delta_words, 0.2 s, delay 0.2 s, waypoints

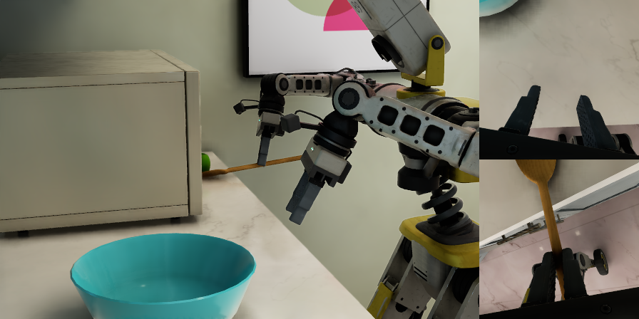R 53 427 1761, -18 92 -36, -8 35 93, 10. L 91 356 1114, -45 89 -1, -3 0 100, 46. Camera 465, 0 23 97, 100 1 0

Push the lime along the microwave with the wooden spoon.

R left 11 away 26 tipaway 0 close 10 L right 0 tipaway 0
